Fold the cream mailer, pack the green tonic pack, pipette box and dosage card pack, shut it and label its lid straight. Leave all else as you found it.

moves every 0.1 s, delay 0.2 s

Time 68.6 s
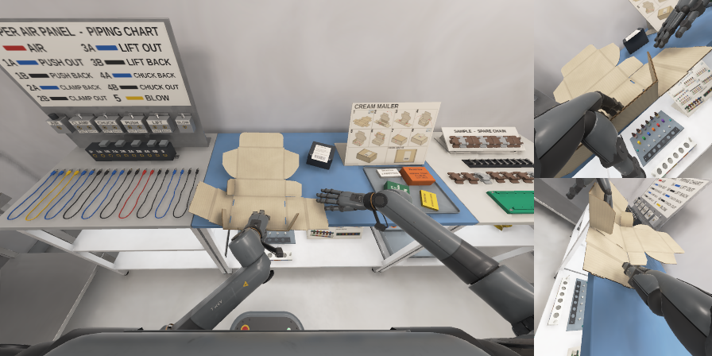C548 R573661348498599517415489552029t558603574i533643596m506653602r478645597e613591246 L494660324504599510485511402096t517513622i529394623m506393625r482393621e426622231 E500549

hold
L501499497
R499501498 L499489498
R493498482498498502500 L486488504496502500500m500509501
R486494465495496505500 L472493509m500495499
R482493455493495506500 L471501508m500490498
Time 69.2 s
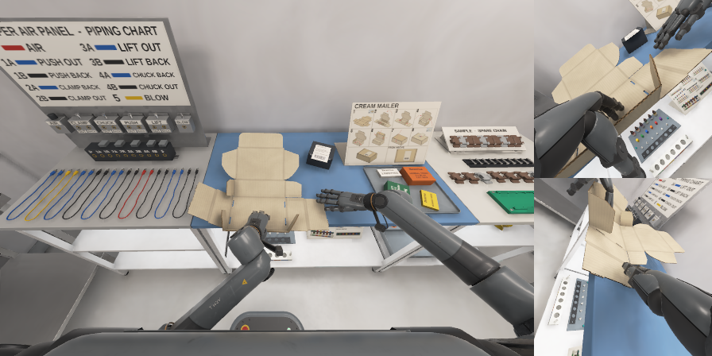C548 R571661345496599516415489551029t558603574i533643596m506653602r478645597e613590243 L491656323504600506484506402096t517513622i529394623m506405627r482393621e424622231 E500549

R480494456494495506500 L479507505499501500500m500490498
R478497464496495504500 L489516503
R477500473497495502500 L497521502
R476502480498495501500 L500517500m500499500
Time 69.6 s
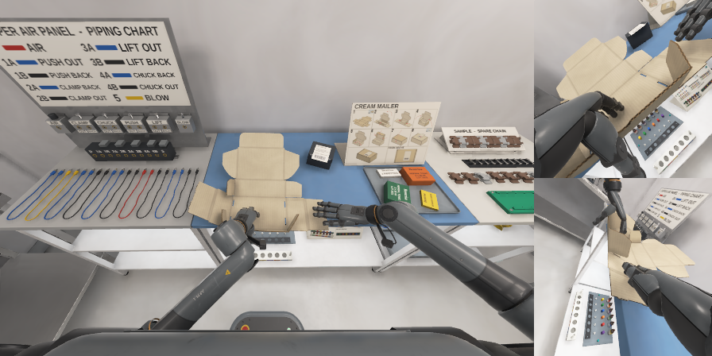C548 R564658328489599508412486546029t558603574i533643596m506653602r478645597e616587236 L482658327505600505482505402096t517513622i529394623m506395625r482393621e420621231 E500549

R474501488499495500500 Lm500498501
R473497506500493500500 Lt500499500
R473494522499491500500 L499513501m500500502
R471496530498491499500 Lm500500503
